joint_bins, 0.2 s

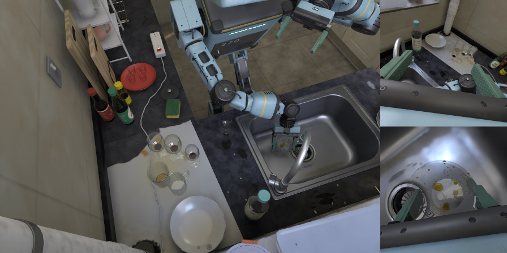R joints 95 -6 -95 61 -145 80 100, 596 48 696, 51 -19 -84, -36 -93 -1, 82. L joints 123 35 -47 122 -101 69 36, 458 21 1238, 52 -77 -37, -83 -56 1, 110. Torso joints 362. Camera 976 -441 1814, -50 7 -86, 29 95 -8

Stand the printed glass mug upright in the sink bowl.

128 128 128 129 128 129 128 166 128 128 128 128 128 128 128 255 128
